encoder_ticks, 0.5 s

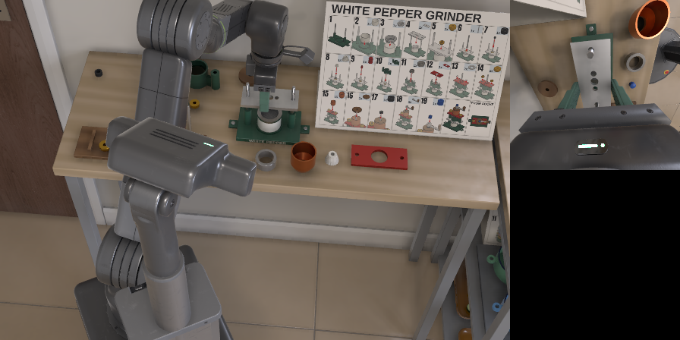R joints 44 41 79 1 61 -104, 402 -412 111, 0 1 -100, -87 49 0, 58. Torso joints 467. Base. Camera -630 86 1372, 54 -25 -80, -41 -91 1
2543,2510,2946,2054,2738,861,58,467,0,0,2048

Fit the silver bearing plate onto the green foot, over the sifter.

2543,2545,2965,2054,2682,862,48,467,0,0,2048
